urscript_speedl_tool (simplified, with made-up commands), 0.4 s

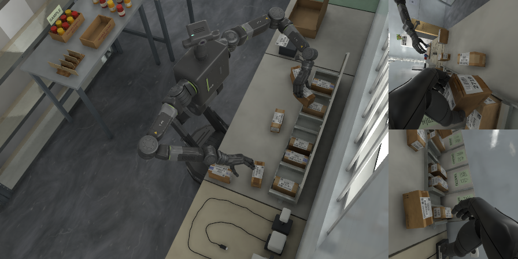R 46 1694 736, 39 82 -42, 88 -19 44, 69, tips 15 5 124, 21 89 125, 4 89 125, -12 90 121, -27 91 109. L 418 1712 1209, 30 83 -46, 83 0 55, 52, tips 16 -12 124, 22 -78 125, 4 -79 125, -12 -78 122, -27 -83 109. Base. Camera 1888, -11 86 51, 99 12 0

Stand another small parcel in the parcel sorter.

right: speedl(in_tool([0.000, 0.000, 0.000, 0.00, 0.00, 0.00]), a=5)
right: rq_move(71)
right: set_thumb([0.000, 0.000, 0.000])
right: set_index([0.000, 0.000, 0.000])
right: set_middle([0.000, 0.000, 0.000])
right: set_ring([0.000, 0.000, 0.000])
right: set_little([0.000, 0.000, 0.000])
left: speedl(in_tool([-0.010, 0.131, 0.005, -0.40, 0.00, -0.60]), a=5)
left: rq_move(156)
left: set_thumb([0.000, 0.000, 0.000])
left: set_index([0.000, 0.000, 0.000])
left: set_middle([0.000, 0.000, 0.000])
left: set_ring([0.000, 0.000, 0.000])
left: set_little([0.000, 0.000, 0.000])
set_base([0.000, 0.000, 0.000])
